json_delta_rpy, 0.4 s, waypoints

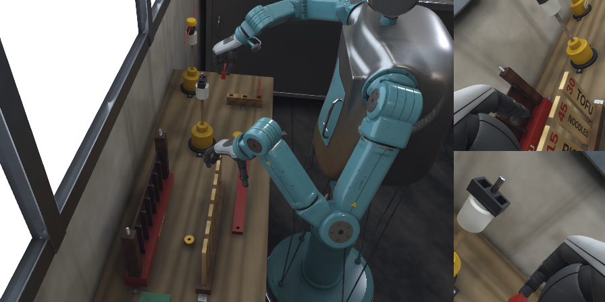R 462 -240 242, 1 -3 -100, 100 -1 1, 4, tips 15 32 124, 16 58 126, 7 45 63. L 398 230 228, 0 0 -100, -82 57 0, 96, tips 15 12 123, 21 -106 124, 4 -106 125. Base. Camera 349 1058 1065, 5 -74 -68, -99 -10 4

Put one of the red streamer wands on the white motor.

{"right": {"position": {"x": 37.8, "y": 72.0, "z": 78.7}, "rotation": {"roll": -1.2, "pitch": -0.3, "yaw": 0.1}, "grip": 0.00, "thumb": {"thumb_x": 1.1, "thumb_y": 13.1, "thumb_z": -3.8}, "index": {"index_x": 1.9, "index_y": -12.7, "index_z": -4.4}, "middle": {"middle_x": 0.0, "middle_y": 0.0, "middle_z": -0.2}}, "left": {"position": {"x": 0.0, "y": 0.0, "z": -0.1}, "rotation": {"roll": -0.1, "pitch": 0.0, "yaw": 0.0}}}
